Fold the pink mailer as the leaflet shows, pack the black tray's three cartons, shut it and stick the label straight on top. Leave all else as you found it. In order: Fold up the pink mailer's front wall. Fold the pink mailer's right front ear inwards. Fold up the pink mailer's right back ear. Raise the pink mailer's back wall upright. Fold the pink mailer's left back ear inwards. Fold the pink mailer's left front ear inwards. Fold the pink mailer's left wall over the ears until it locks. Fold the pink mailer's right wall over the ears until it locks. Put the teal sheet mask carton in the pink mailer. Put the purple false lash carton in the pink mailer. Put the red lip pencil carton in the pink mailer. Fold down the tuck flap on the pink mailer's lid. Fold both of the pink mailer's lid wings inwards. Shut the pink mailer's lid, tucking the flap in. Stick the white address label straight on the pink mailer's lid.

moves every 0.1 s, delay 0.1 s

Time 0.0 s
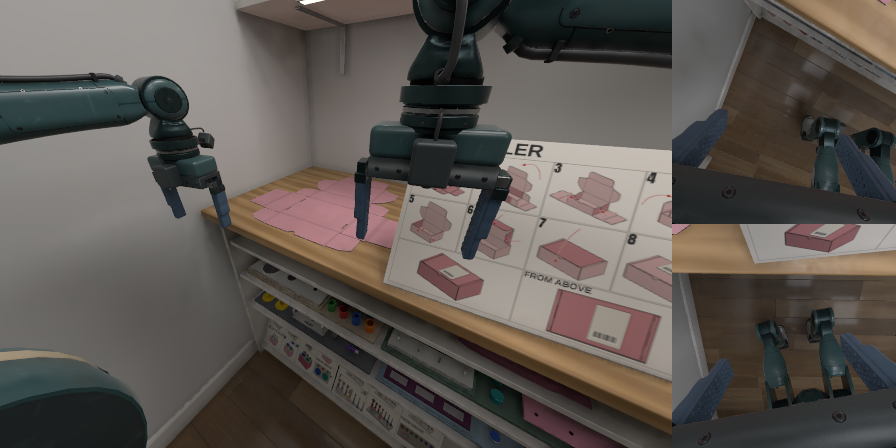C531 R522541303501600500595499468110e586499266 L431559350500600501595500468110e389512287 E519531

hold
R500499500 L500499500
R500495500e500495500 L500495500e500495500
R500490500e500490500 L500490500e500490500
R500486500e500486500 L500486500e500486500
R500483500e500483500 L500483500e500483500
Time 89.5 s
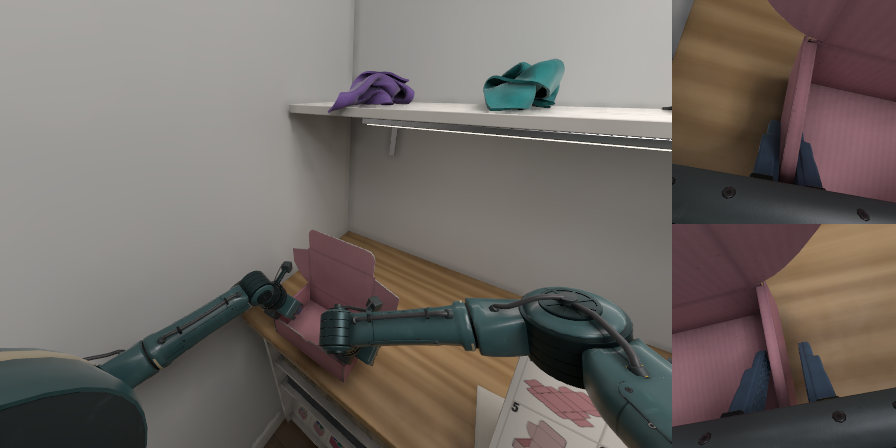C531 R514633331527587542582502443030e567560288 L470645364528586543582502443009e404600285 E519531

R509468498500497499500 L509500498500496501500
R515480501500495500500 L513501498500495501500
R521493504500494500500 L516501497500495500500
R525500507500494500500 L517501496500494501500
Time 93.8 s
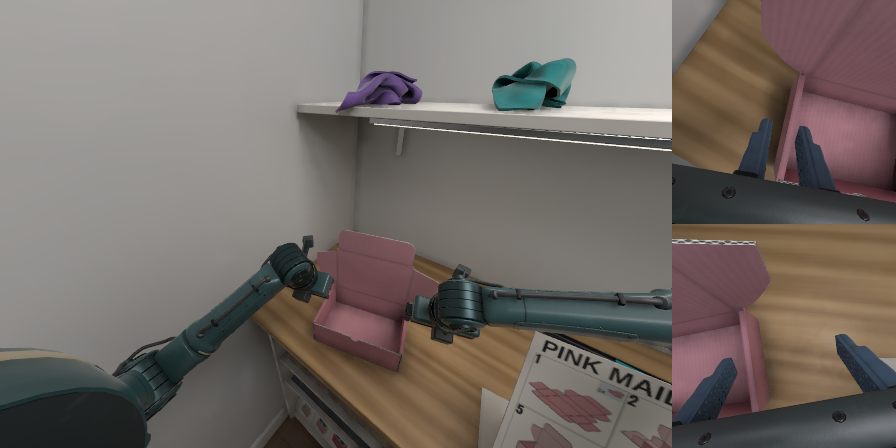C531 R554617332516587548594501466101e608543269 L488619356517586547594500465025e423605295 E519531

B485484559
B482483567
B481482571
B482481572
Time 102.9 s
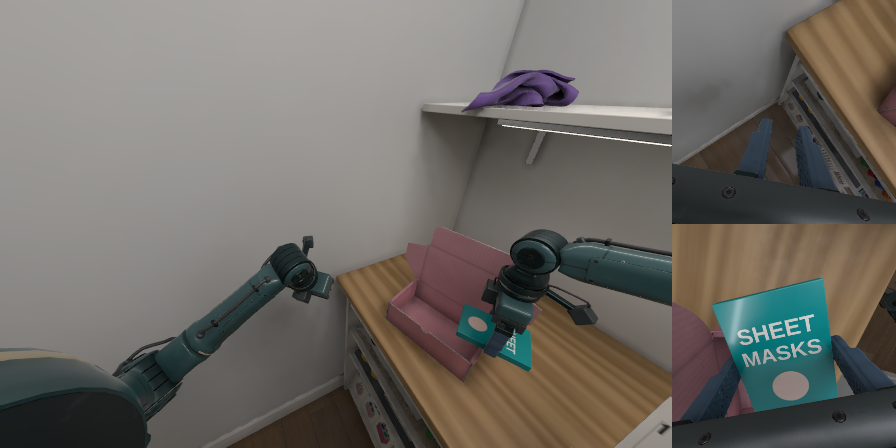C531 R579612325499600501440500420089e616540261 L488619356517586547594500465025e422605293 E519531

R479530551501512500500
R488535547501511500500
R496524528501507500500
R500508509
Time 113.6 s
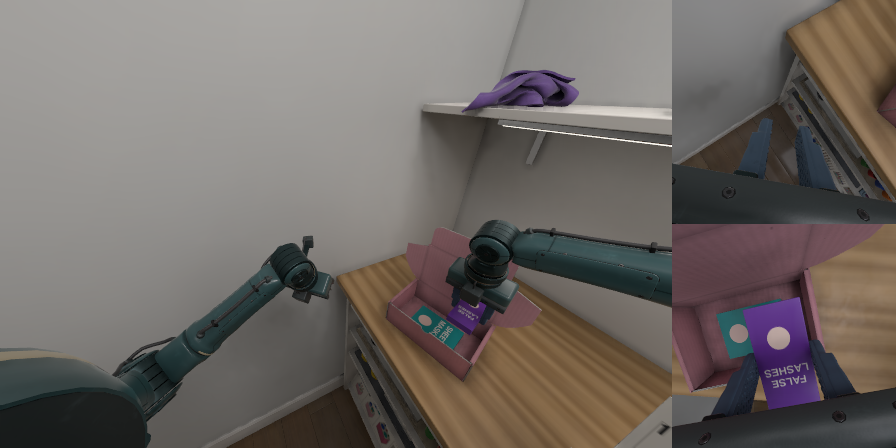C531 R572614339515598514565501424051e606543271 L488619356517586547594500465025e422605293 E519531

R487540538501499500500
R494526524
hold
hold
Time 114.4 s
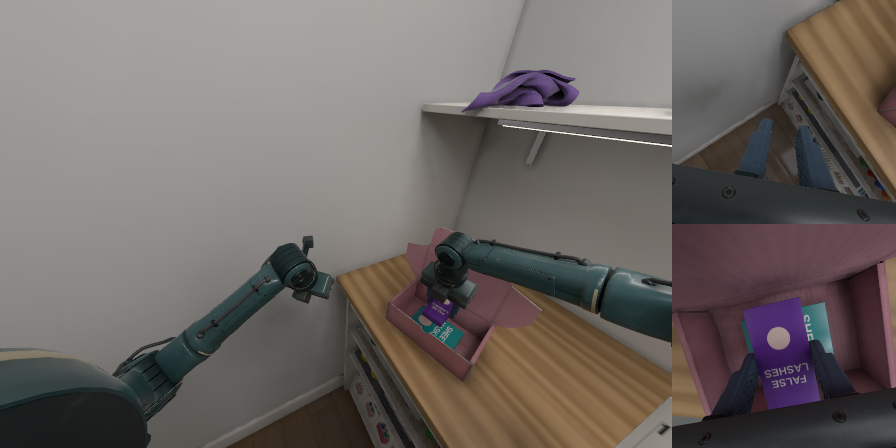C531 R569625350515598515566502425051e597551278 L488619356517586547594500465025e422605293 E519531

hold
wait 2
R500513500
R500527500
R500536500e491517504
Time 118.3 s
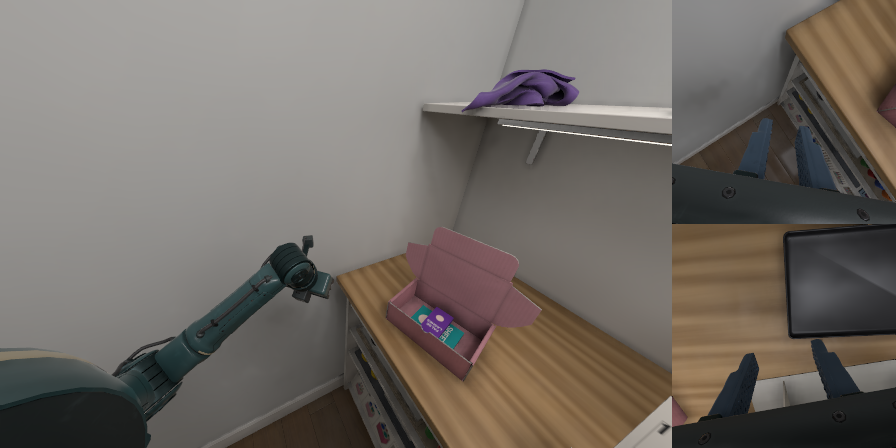C531 R657612273506600508552503415055e631546196 L488619356517586547594500465025e422605293 E519531

R537525453499503502497
R537524454498503502500
R537524454498503501500
R537524453499503501500
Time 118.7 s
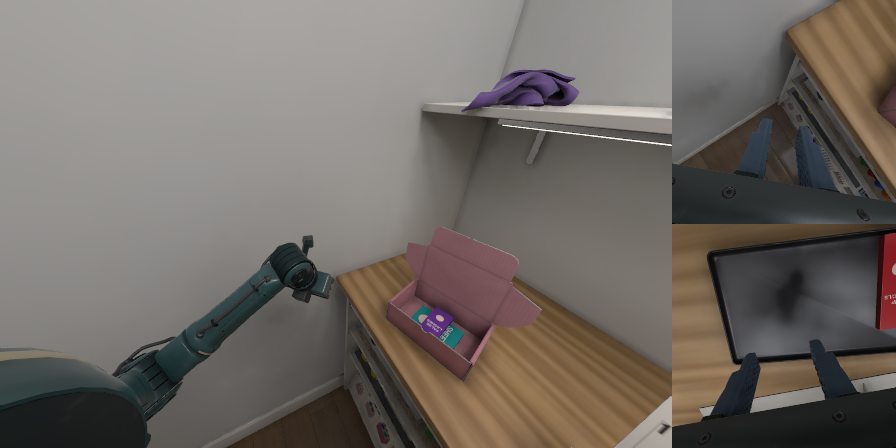C531 R674623253503600505548503412052e630548190 L488619356517586547594500465025e422605293 E519531

R537524453499504501500
R537524454498503501500
R536523454498503502500
R529517464
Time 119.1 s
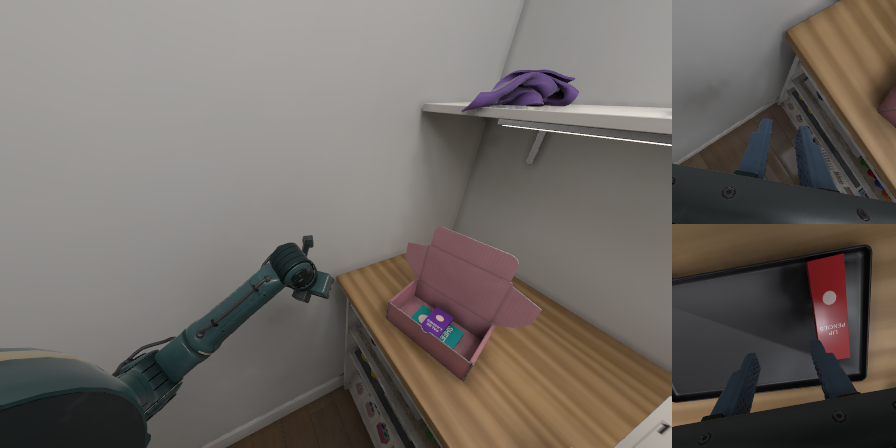C531 R690634232501600503544502410052e631549196 L488619356517586547594500465025e422605293 E519531

R516508482499501499500
hold
hold
hold
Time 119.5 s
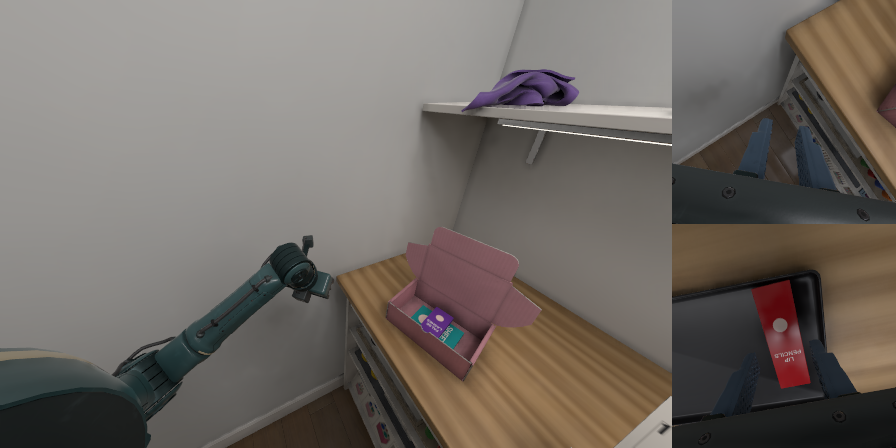C531 R696637225501600502542501409052e632551199 L488619356517586547594500465025e422605293 E519531

hold
hold
R500499500
hold
R499500500
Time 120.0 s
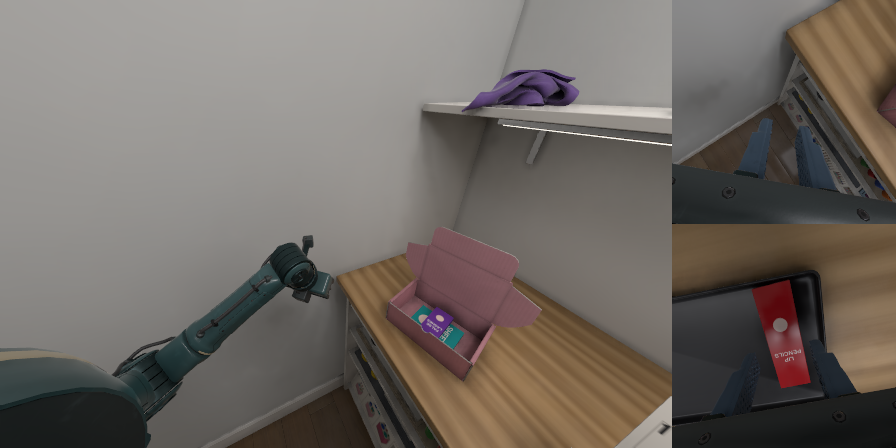C531 R696637225501600502542501409052e632551199 L488619356517586547594500465025e422605293 E519531

hold
R500500500
R500501500
R501508500
R501516500
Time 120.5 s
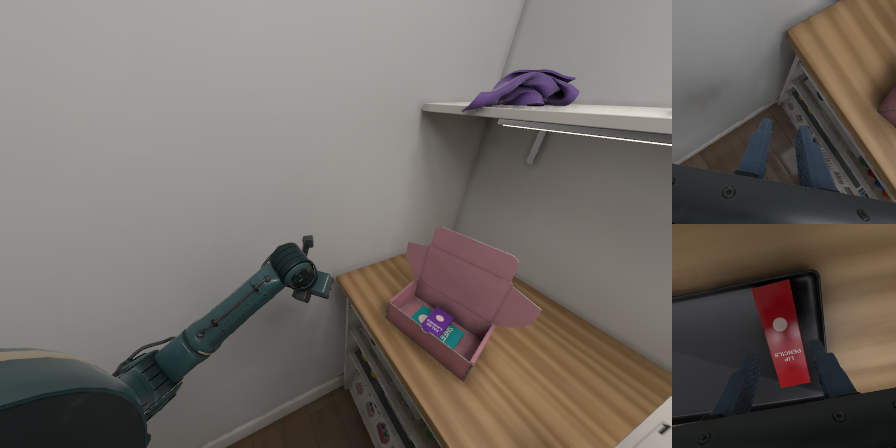C531 R696638225501600502542501409052e632551200 L488619356517586547594500465025e422605293 E519531

R501517499
R501514499
R500512500
R500512501
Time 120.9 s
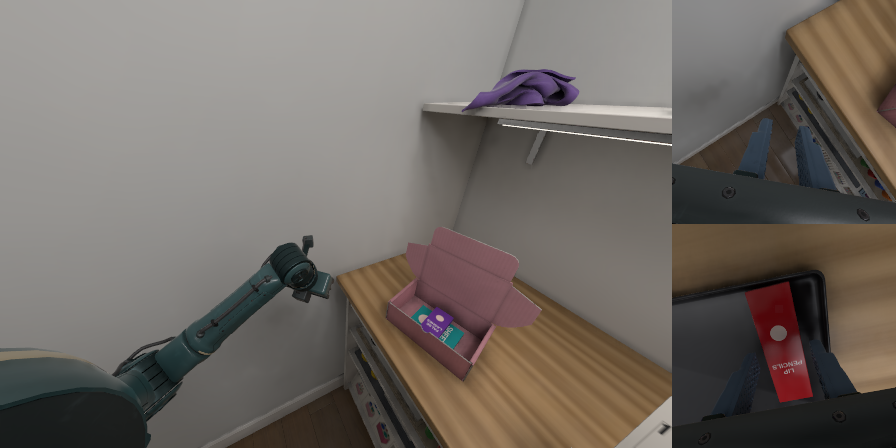C531 R696644225501600502542501409052e632554203 L488619356517586547594500465025e422605293 E519531

R500507500
hold
hold
R500500500500500500492
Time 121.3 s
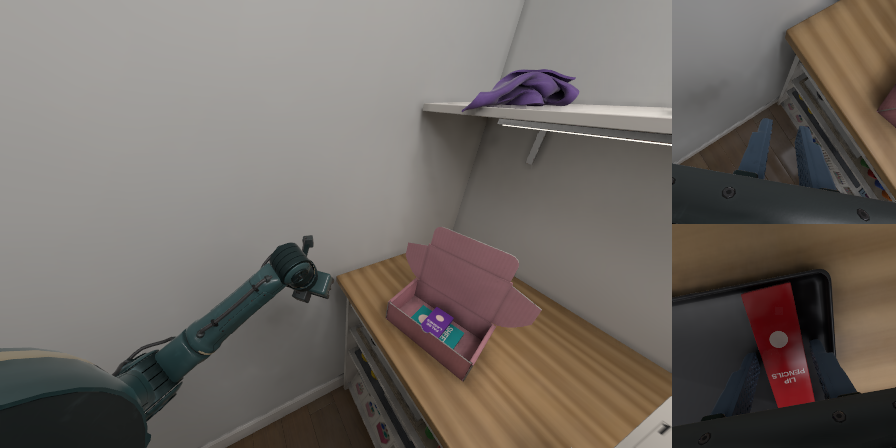C531 R696647225501600502542501409052e632556205 L488619356517586547594500465025e422605293 E519531

hold
hold
hold
R500500500500500500491
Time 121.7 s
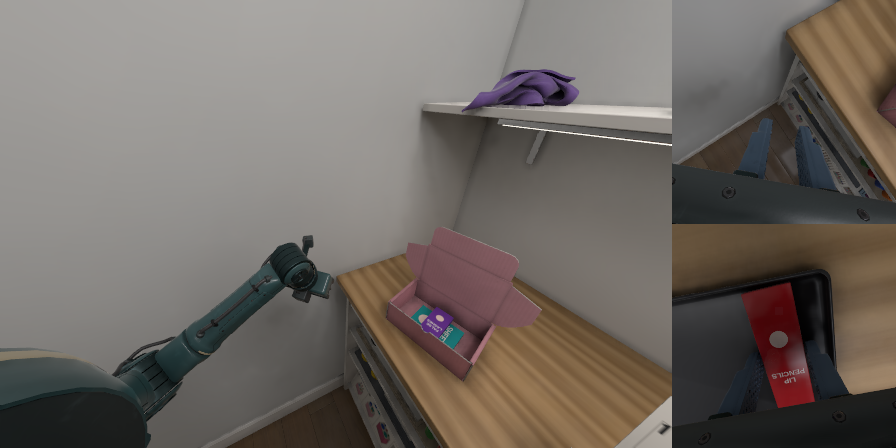C531 R696647225501600502542501409044e632556205 L488619356517586547594500465025e422605293 E519531

hold
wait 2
R500499500500500500495
R500492500
R500484500
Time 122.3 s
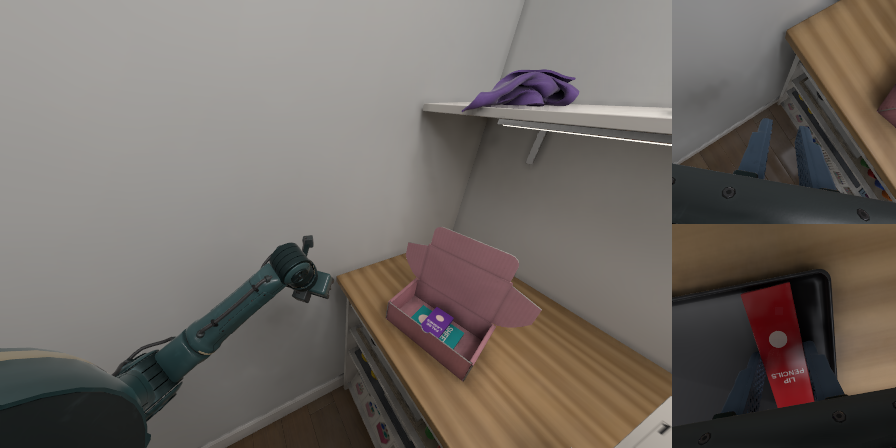C531 R696647225501600502542501409039e632556205 L488619356517586547594500465025e422605293 E519531

R500480500
R500481500
R500488500
hold
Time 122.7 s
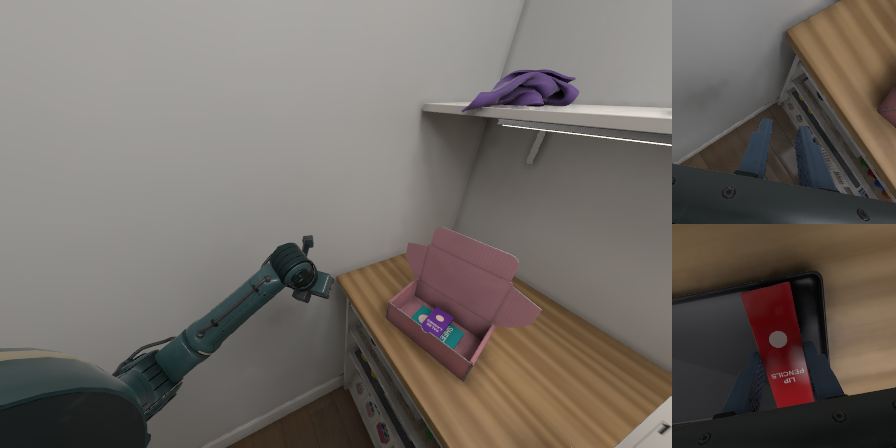C531 R696639225501600502542501409039e632552200 L488619356517586547594500465025e422605293 E519531

hold
R484487517500492501500
R468472535500484501500
R462466542501481499500
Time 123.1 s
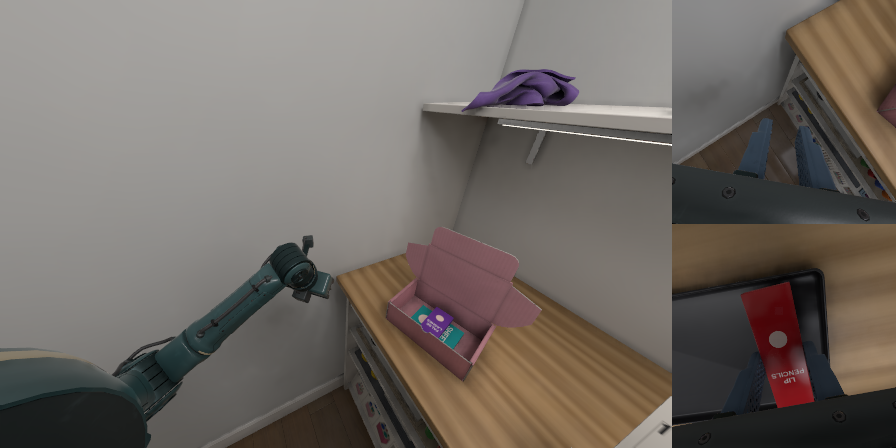C531 R691634230500600502550501413039e630549193 L488619356517586547594500465025e422605293 E519531

R461468541500480500500
R460471541500480501500
R458473541500481501500
R457474540500481500500
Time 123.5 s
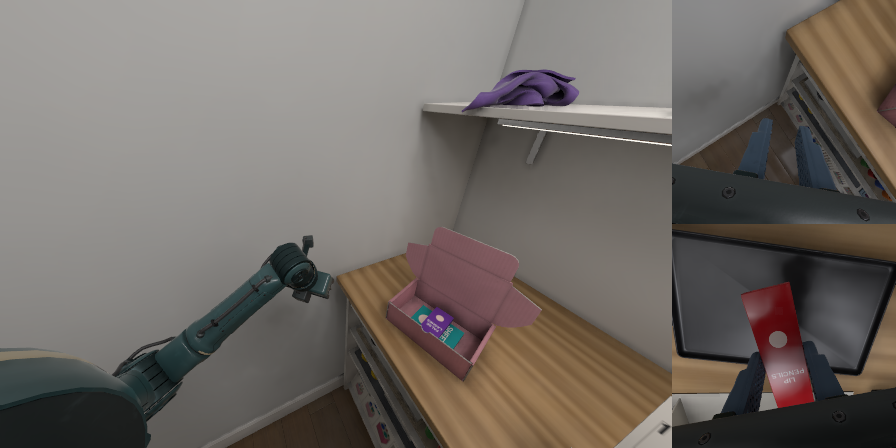C531 R674620248501600502573501432039e629547188 L488619356517586547594500465025e422605293 E519531

R456476540500481500500
R456478540500481501500
R455480540500481501500
R453481540500480501500
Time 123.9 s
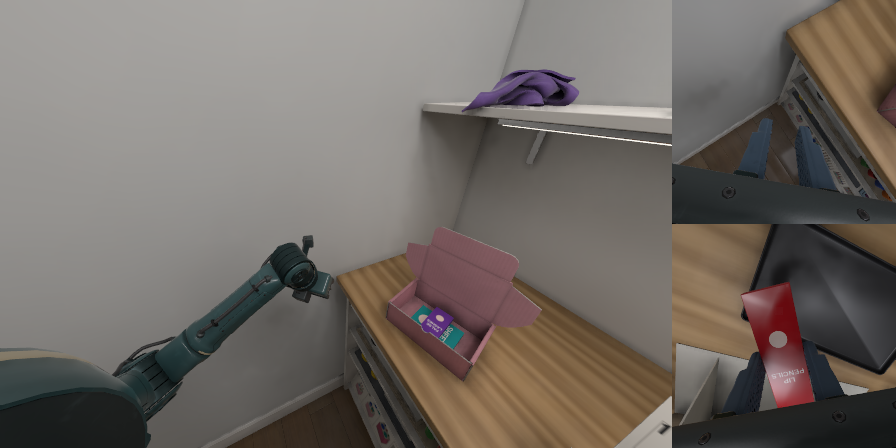C531 R657611263501600502588500452039e630547192 L488619356517586547594500465025e422605293 E519531

R453483539500481501500e506492528 Le500499500
R452485539500481500500
R452486540500481500500
R450491539500481501500
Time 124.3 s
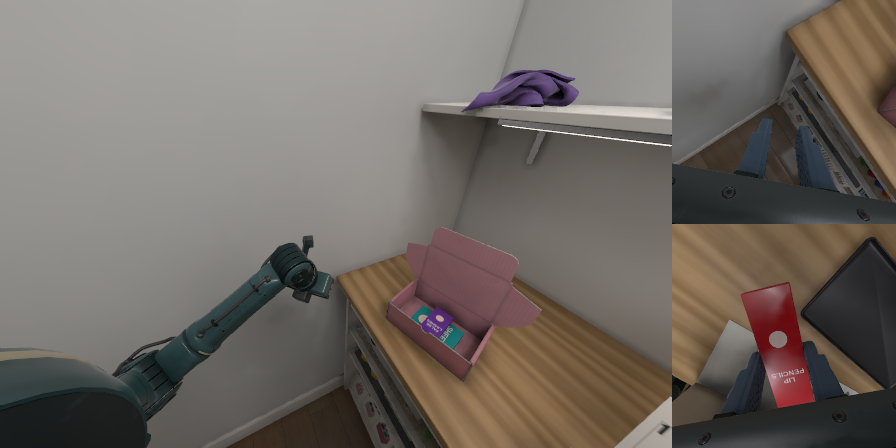C531 R636603280501600502598500480039e633544204 L488619356517586547594500465025e422605293 E519531

R450492539501481501500
R449495539500481500500e496490546
R449498538500481500500
R450501538500481500500
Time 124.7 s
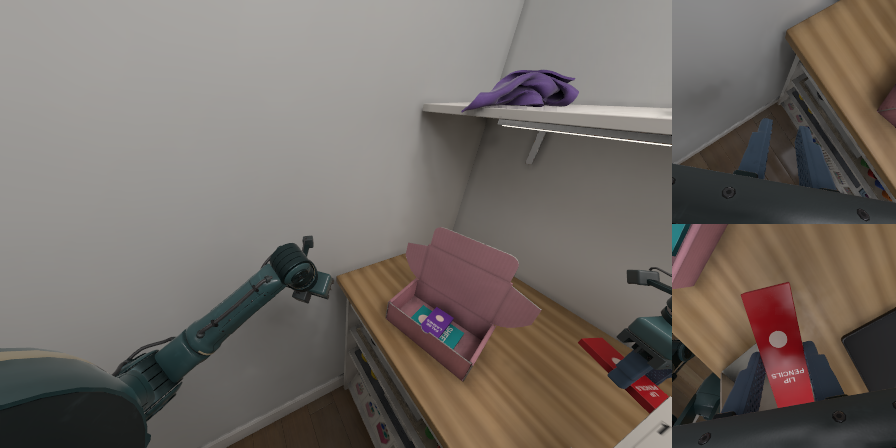C531 R611600299500600502599499512039e631540229 L488619356517586547594500465025e422605293 E519531

R449505537500481501500
R449509538501481501500
R451512539501481500500e475501551
R455517540500481500500e470504551
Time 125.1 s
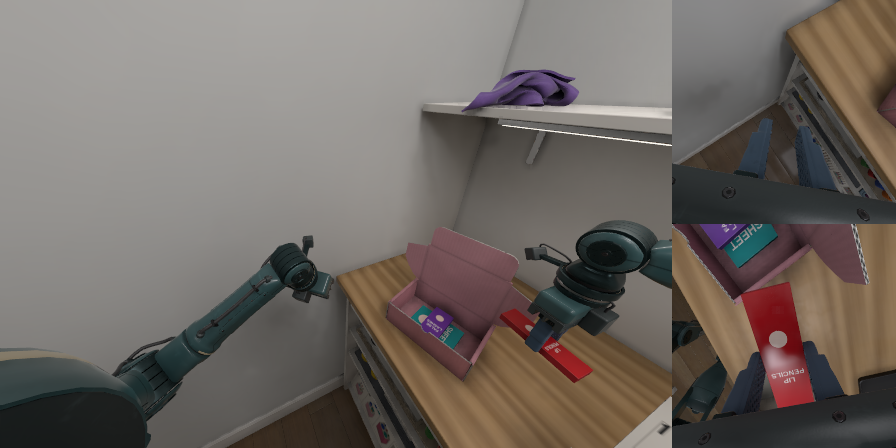C531 R588602316499600502591500541039e622540251 L488619356517586547594500465025e422605293 E519531

R459521543501481500500e468510546
R467527545501484501500e464517544
R475533546501488500500e461519539
R484538547501493500500
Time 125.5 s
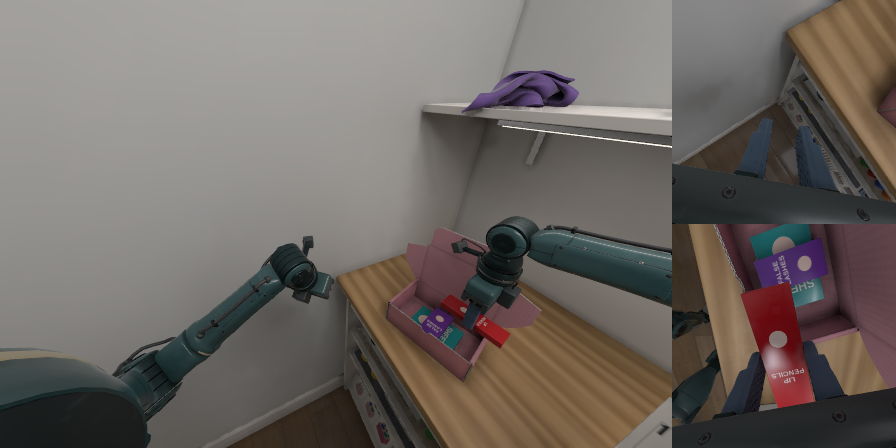C531 R571613335499600501578500563039e606547271 L488619356517586547594500465025e422605293 E519531

R492538544
R498525527
R502509509
hold
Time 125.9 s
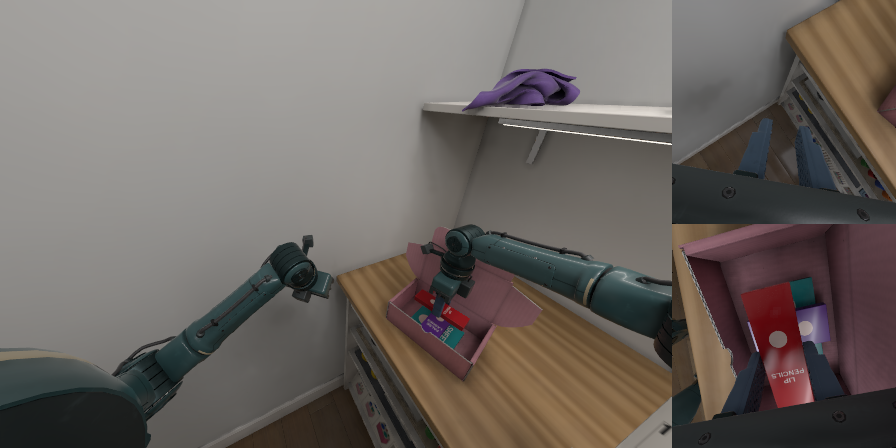C531 R567625349499600501575500566039e594554279 L488619356517586547594500465025e422605293 E519531

hold
hold
hold
hold
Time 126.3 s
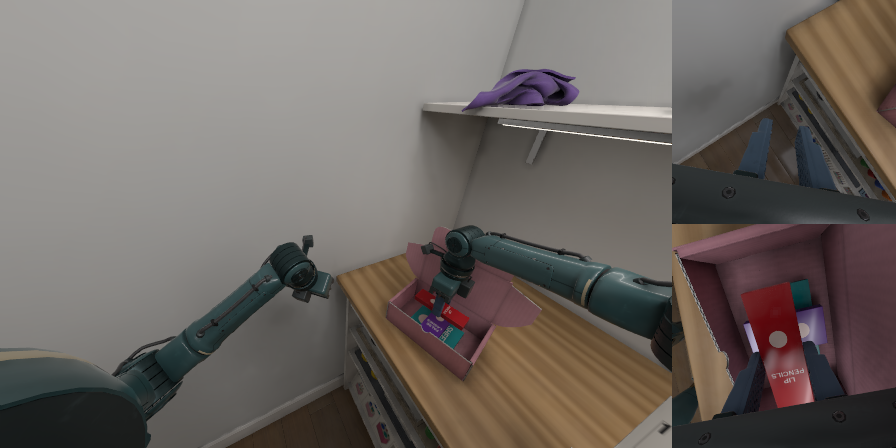C531 R568625349499600502575500566039e595554279 L488619356517586547594500465025e422605293 E519531

R501500501
hold
hold
hold
R500510500
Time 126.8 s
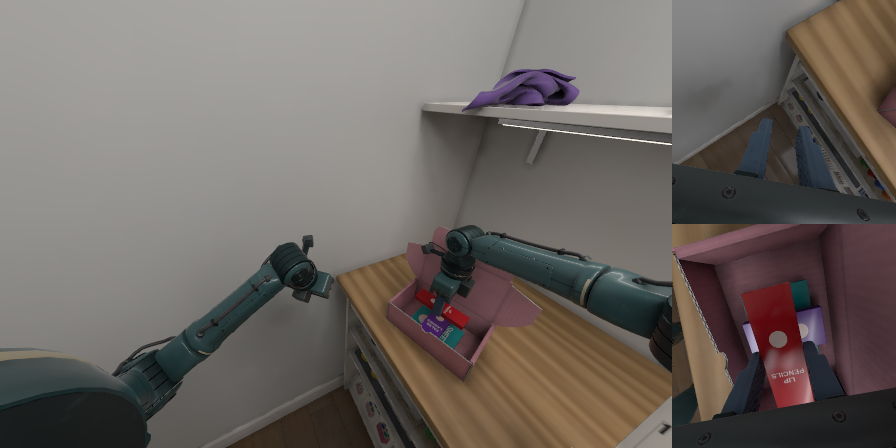C531 R568625349499600502575500566039e594554279 L488619356517586547594500465025e422605293 E519531

R501521501
R501527501
R500528500
R500521500
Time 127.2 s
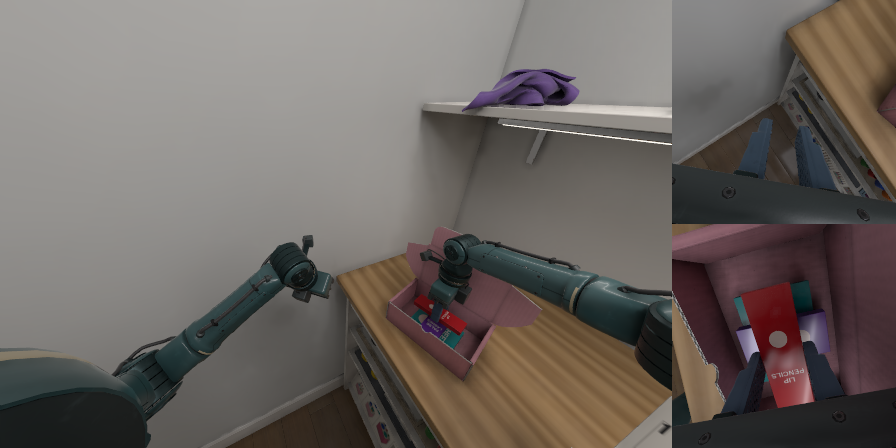C531 R568634350499600502575500566039e592560280 L488619356517586547594500465025e422605293 E519531

R500512500
R500505500
hold
hold
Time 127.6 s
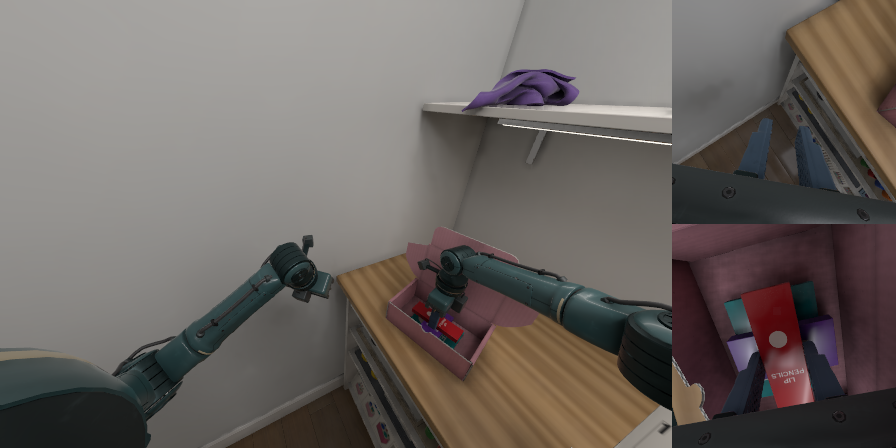C531 R569639350499600502575499566039e591562280 L488619356517586547594500465025e422605294 E519531

R500501500500500500510
hold
hold
hold
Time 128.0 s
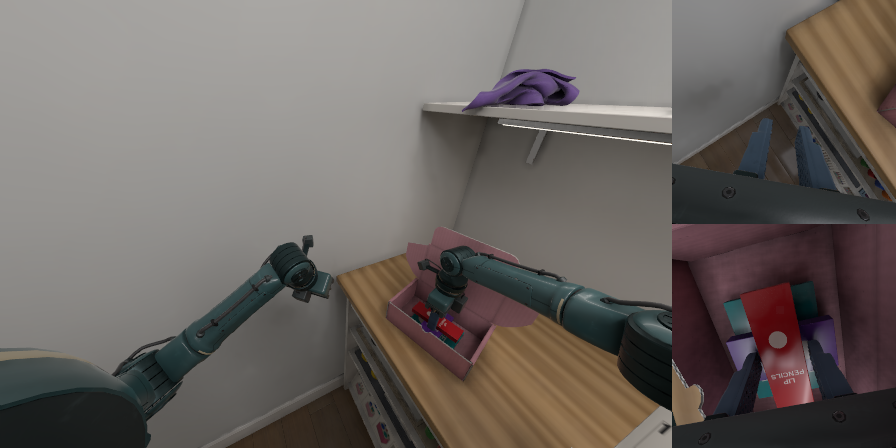C531 R569639350499600502575499566049e591562280 L488619356517586547594500465025e422605293 E519531

R500489500
R500470500e508480500
R494458504502498500500e508473500
R483456509507495501500
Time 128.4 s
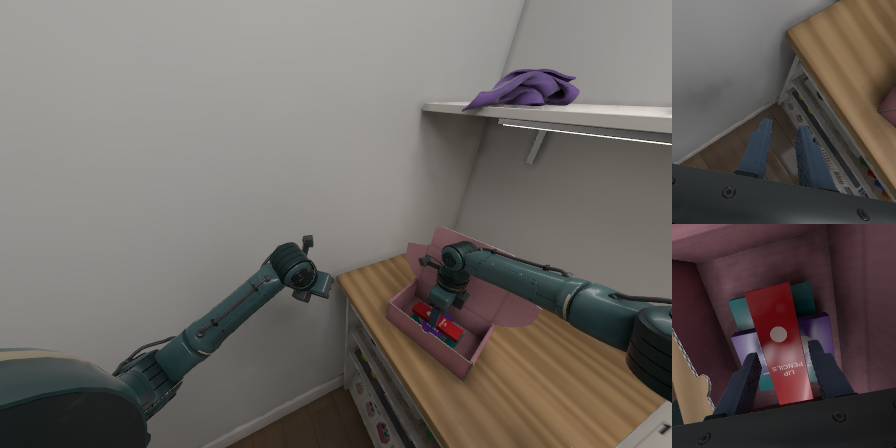C531 R568633350499600502575499566049e592559280 L488619356517586547594500465025e422605293 E519531

R473458515512491501497
R466459522515489500500
R463460526517487499496
R463459529518487499500e489480506
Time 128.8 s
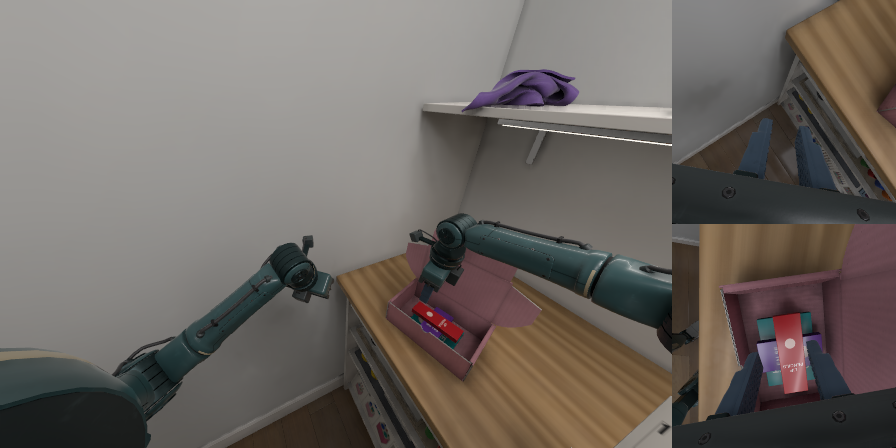C531 R556612357497598521565486574044e593547281 L488619356517586547594500465025e422605293 E519531

R465459529518487498500
R466458529518488497500
R466457529519488496496
R466457528519489496500
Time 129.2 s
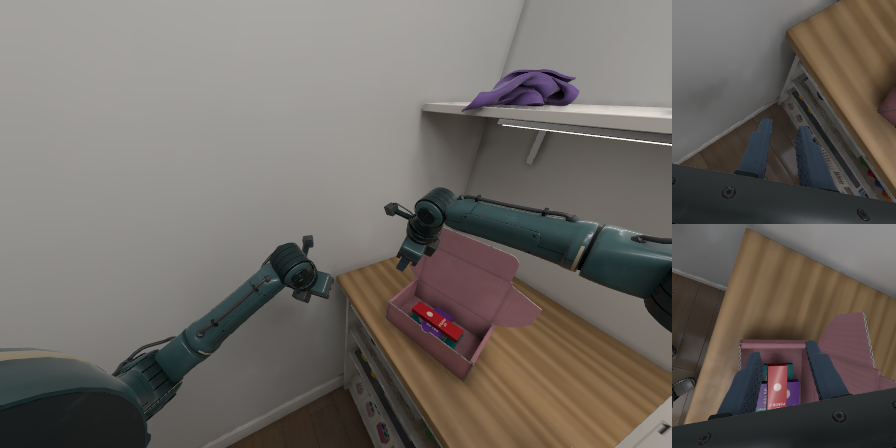C531 R540594370494588546549462578040e586539283 L488619356517586547594500465025e422605293 E519531

R466457528519489495500e479484507
R466459529518489494500e475485507
R473469522514492495500e479488505
R486485510507497498500e490495502
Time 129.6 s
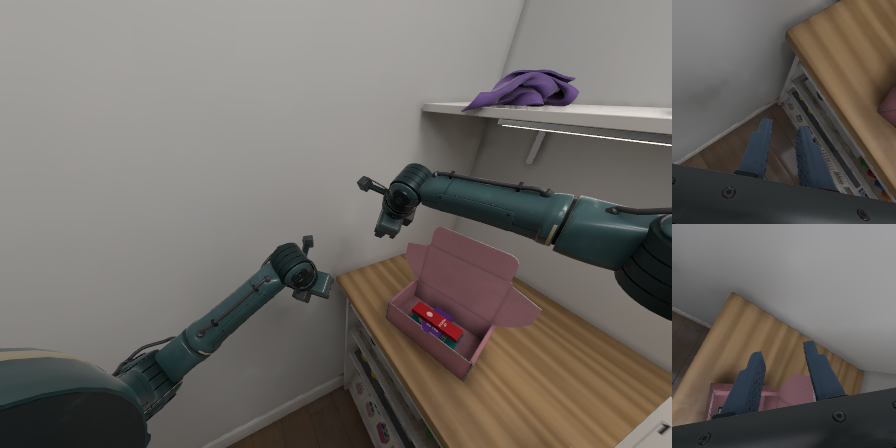C531 R527578380492575565534440573040e579535286 L488619356517586547594500465025e422605293 E519531

hold
R501500500501500500500
hold
hold
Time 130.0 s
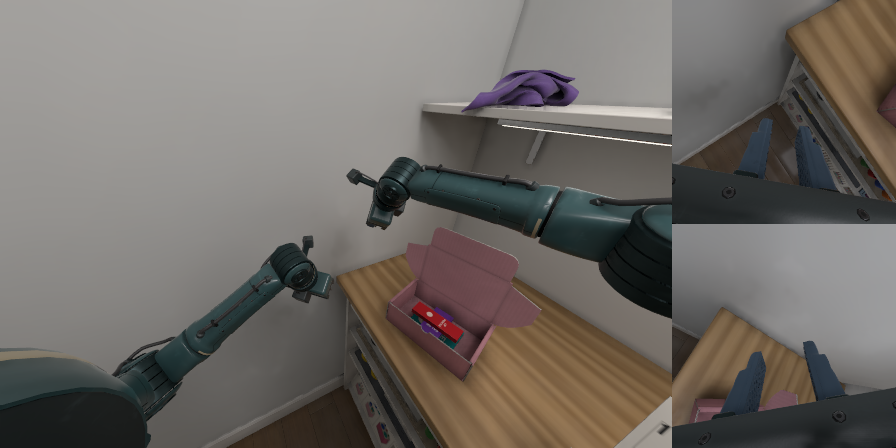C531 R523574383492571570531435569040e576533286 L488619356517586547594500465025e422605293 E519531

B500501496
B499502485
B497504469
B495506455
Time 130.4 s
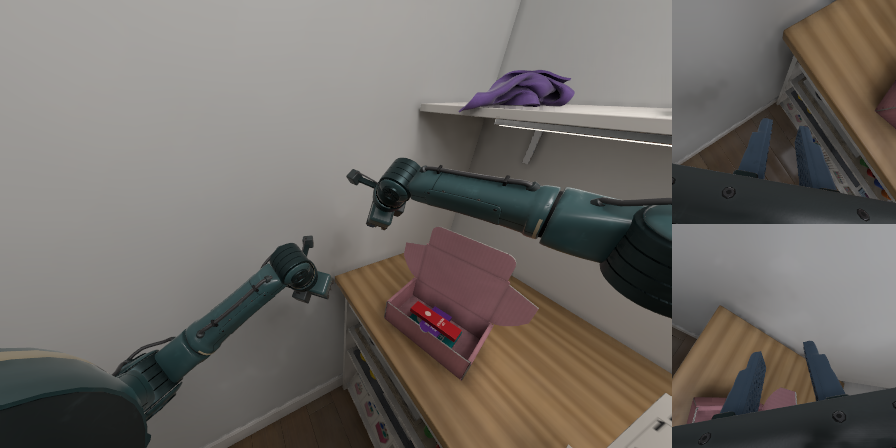C531 R523574383492571570531435569040e577533285 L488619356517586547594500465025e423605294 E519531

B494508443
B494509435
B494509431
B494509431
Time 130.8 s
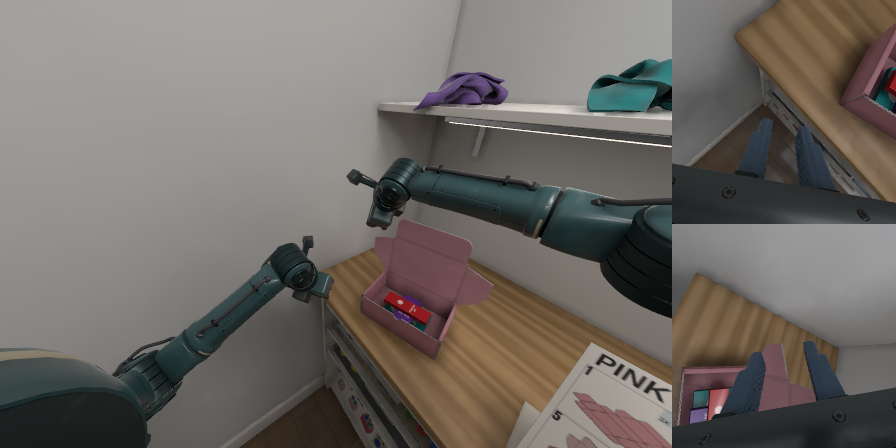C531 R523574383492571570531435569040e576533286 L488619356517586547594500465025e422605293 E519531

B494509435
B495508443
B496506455
B497504469
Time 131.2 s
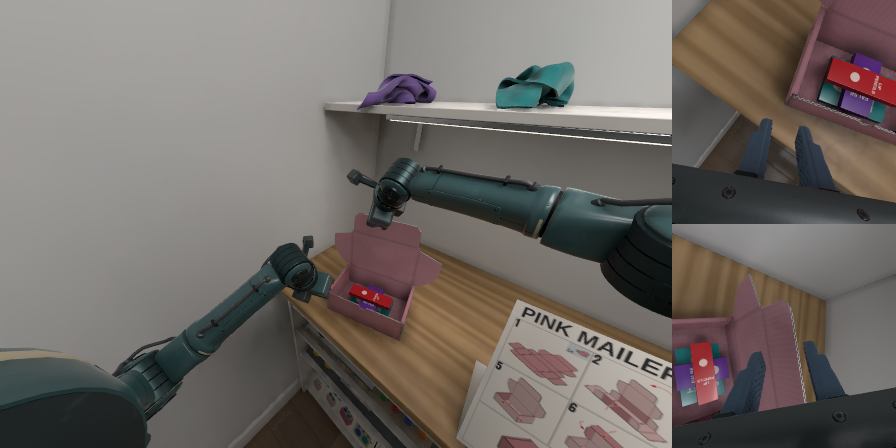C531 R523574383492571570531435569040e576533286 L488619356517586547594500465025e422605293 E519531

B499502485
hold
hold
hold
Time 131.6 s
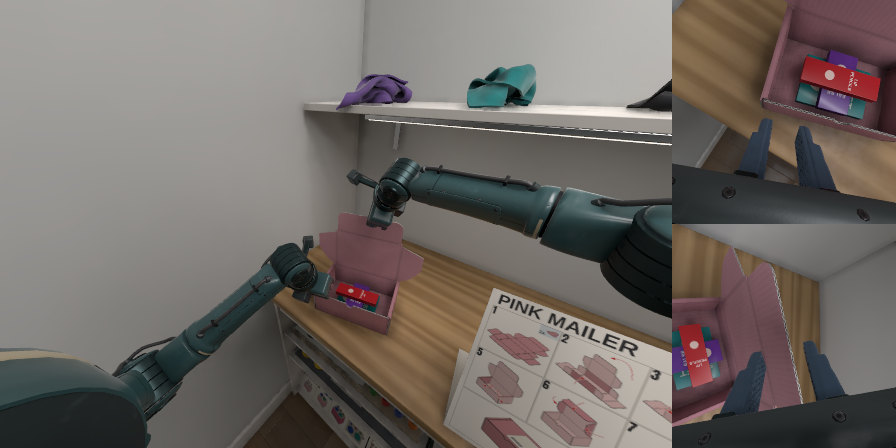C531 R523574383492571570531435569040e576533286 L488619356517586547594500465025e422605293 E519531

hold
R501500499 L499507516507502497500
L498514532514504494503
R501500500 L497516538516504493500
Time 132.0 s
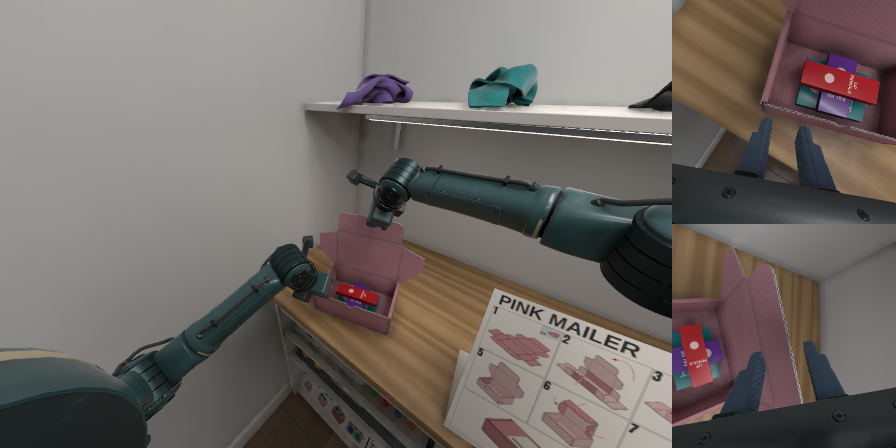C531 R524574383492571570531435569040e577533286 L488621361521582553593500463025e419606291 E519531

R502500499 L498514535515504494500
L499509522510502496500
hold
hold
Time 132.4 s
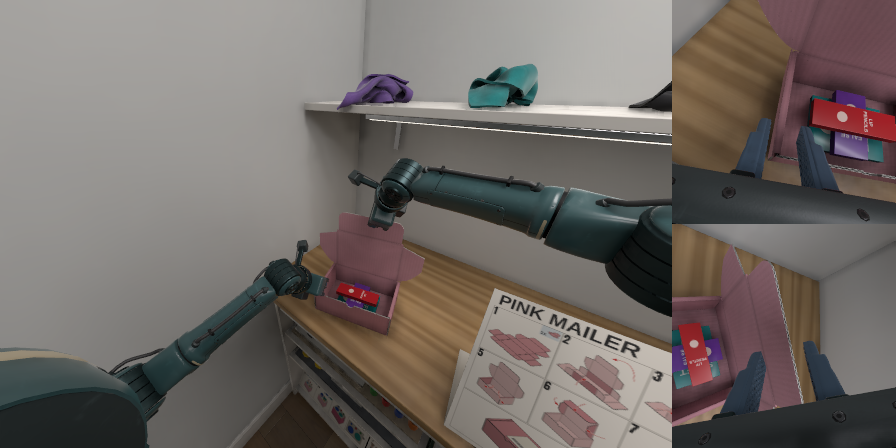C531 R524574382492571570531435569040e577533286 L487626373529571565591500460028e417607288 E519531

hold
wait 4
R499500500 L500500501
hold
R499500500 L500499501
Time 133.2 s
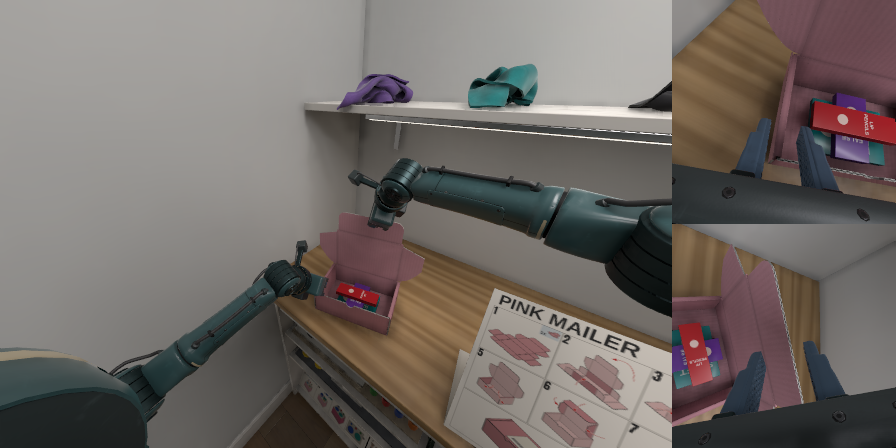C531 R524574382492571570531435569040e577533286 L487626373529570565591500460028e417607288 E519531

hold
L500500500
R501501500 L500502500
R503507505 L501510502
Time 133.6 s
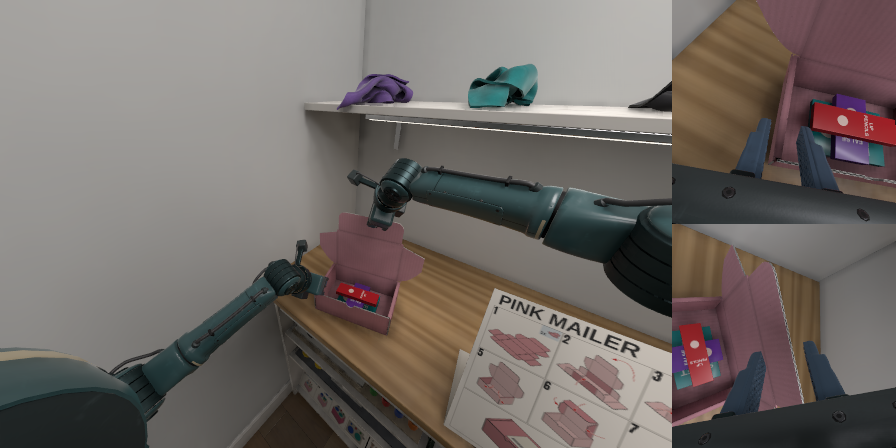C531 R524574382492571570531435569040e577533286 L487626373529570565591500460028e417607288 E519531

R505514511 L502519505
R505518513 L503523506
R504517511500500500489 L502521505500500500486
R501511502 L501512503
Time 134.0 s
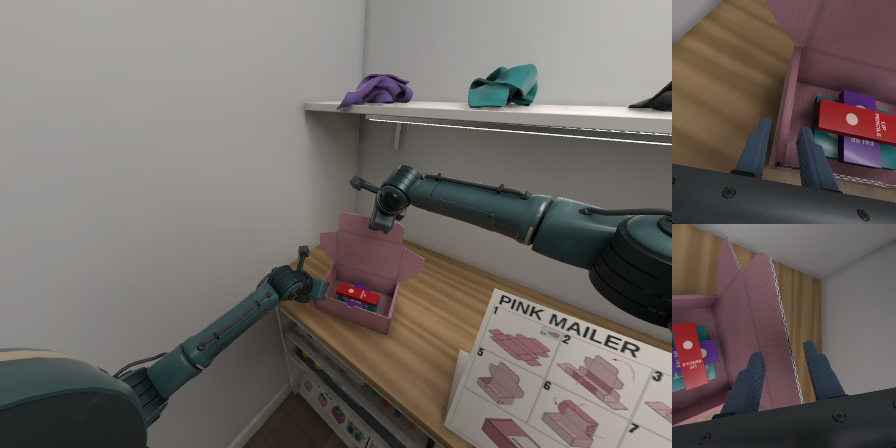C531 R525579386492571570531435569040e575537287 L488632375529570565591500459028e419608287 E519531

R497504493500500500479 L500504501501500500472
R495502488
R495503487500500500489
R494505487
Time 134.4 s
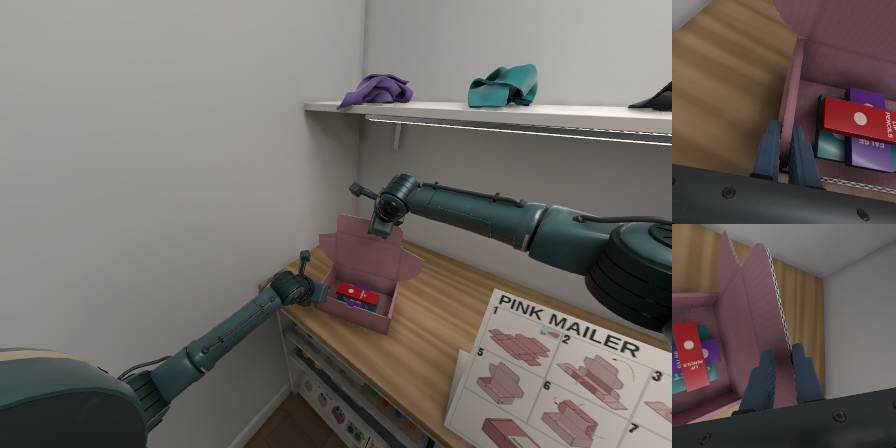C531 R525582384492571570531435569018e576538287 L488636376529570565591500460009e420609287 E519531

R494507486499500500493 L500501500
R493510485499500500494e504498499
R494511488500500500495e503498499
R497510493
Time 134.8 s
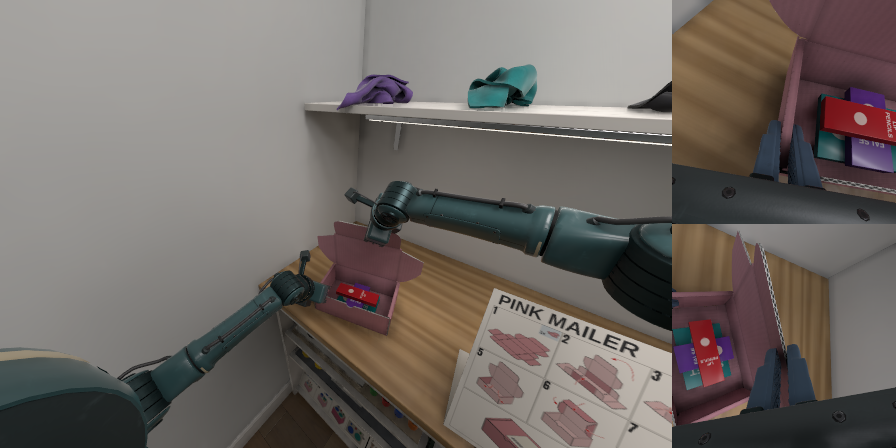C531 R522583378492571570531435569008e579537286 L488636376529570565591500460009e420609287 E519531

R499506499500500499500
R501506502506500496500
R501507503512500494500
R501508503515500493500
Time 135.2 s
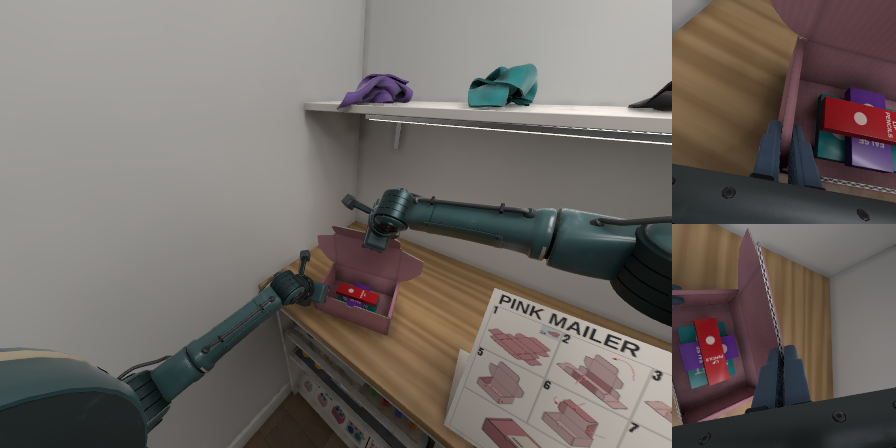C531 R521585376493568573530432567003e580537286 L488635376529570565591500460009e420609287 E519531

R502509503516500493500
R502509504516500493500
R502509504516500493500
R502509504516500492500
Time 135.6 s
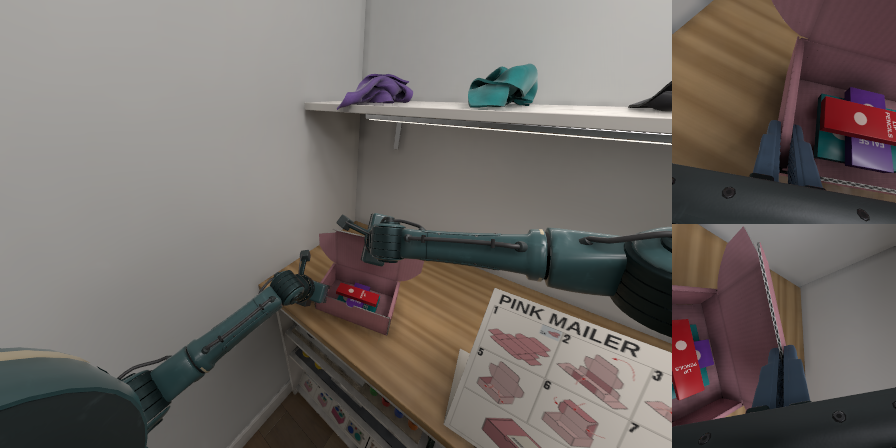C531 R521588377499548588521414547003e580542286 L488635376529570565591500460009e420609287 E519531

R502509504516501492500
R502509505515501493500e492516503 Le500499500
R503509506515500493500e492518502
R503510506516500493500e490521502
